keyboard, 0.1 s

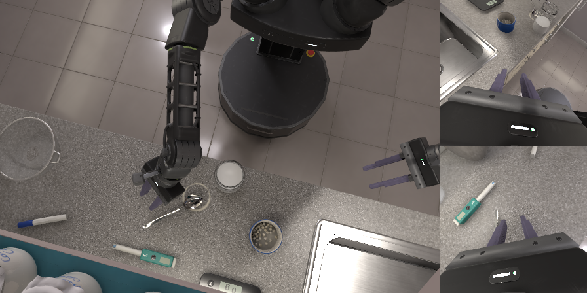R -193 921 60, -43 84 -32, -60 0 80, 37. L 397 852 113, -65 74 -17, -27 -1 96, 37. Camera 968, 0 98 22, 100 0 0

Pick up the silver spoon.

R> d9 f1 s10 q5
